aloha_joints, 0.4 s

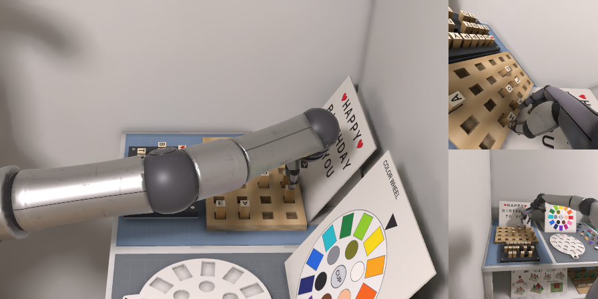R joints 112 45 52 56 -32 -60 -61, 616 -260 70, 0 0 -100, 59 81 0, 13, tips 13 21 105, 13 58 106, 6 36 62, -8 34 55. Torso joints 647. Base. Camera -194 -986 927, 53 60 -60, 77 -64 4
[1.947, 0.777, 0.908, 0.969, -0.560, -1.043, -1.070, 0.17, 0.013, 0.021, 0.105, 0.013, 0.058, 0.106, 0.006, 0.036, 0.062, -0.008, 0.034, 0.055, 0.647, 0.000, 0.000, 0.000]

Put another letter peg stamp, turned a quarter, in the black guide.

[1.944, 0.778, 0.903, 0.971, -0.562, -1.027, -1.063, 0.17, 0.013, 0.021, 0.105, 0.013, 0.057, 0.106, 0.006, 0.036, 0.062, -0.008, 0.034, 0.056, 0.647, 0.000, 0.000, 0.001]
